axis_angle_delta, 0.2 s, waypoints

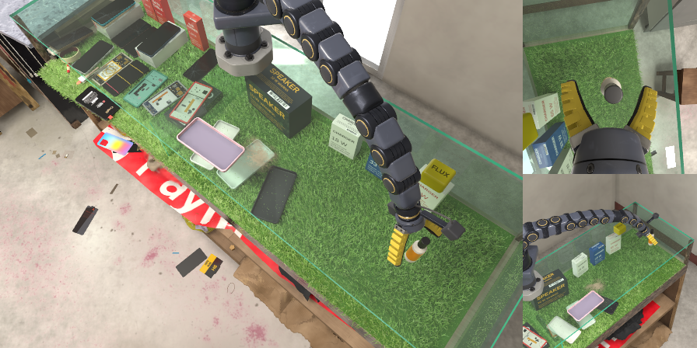R 612 322 1096, 45 27 -85, 50 -87 -1, 74. Camera 830 63 1852, -47 -4 -88, 5 100 -8

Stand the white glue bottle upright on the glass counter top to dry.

position: 0.0 0.0 1.2; gripper: 8.6
